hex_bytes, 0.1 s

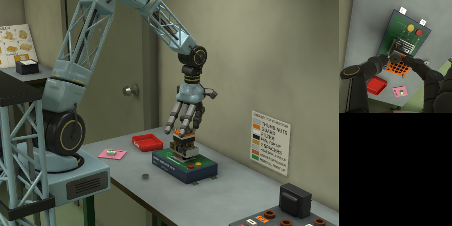R 83 712 1976, 0 100 1, -55 1 -84, 33, tips 0 -30 175, 30 125 157, 0 27 178, -30 125 157. Camera 896, 0 32 95, 100 0 0

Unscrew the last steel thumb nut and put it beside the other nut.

7FD80380C8027FF8C3DB38008338008008008008007CD800800800800
